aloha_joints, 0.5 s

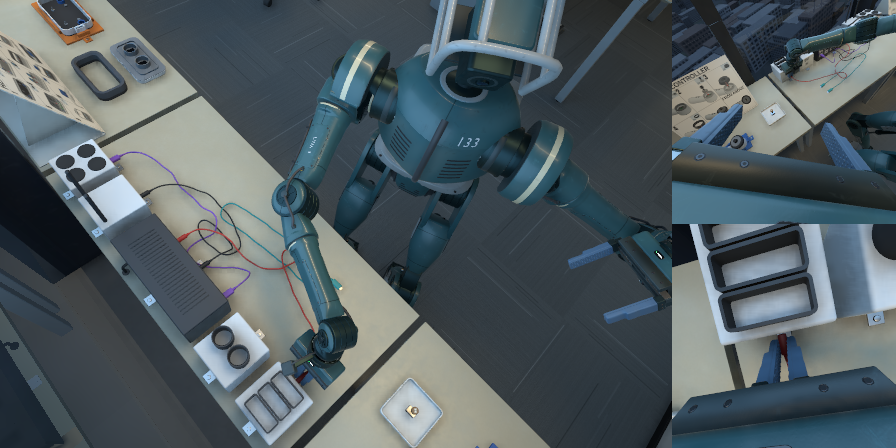R joints 67 0 -68 53 -140 85 68, 619 -21 49, 33 -12 -94, -34 -94 0, 11. L joints -11 69 69 122 -59 95 -37, 305 359 404, 58 -60 -56, -82 -45 -36, 110. Torso joints 331. Base. Camera 761 -4 1038, -46 -11 -88, -45 88 12
[-0.186, 1.199, 1.197, 2.126, -1.025, 1.654, -0.647, 1.00, 1.170, -0.007, -1.189, 0.923, -2.451, 1.479, 1.193, 0.10, 0.331, 0.000, 0.000, 0.000]

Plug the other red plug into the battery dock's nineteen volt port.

[-0.186, 1.201, 1.194, 2.124, -1.026, 1.651, -0.648, 1.00, 1.175, -0.009, -1.191, 0.903, -2.457, 1.458, 1.185, 0.05, 0.331, 0.000, 0.000, 0.000]
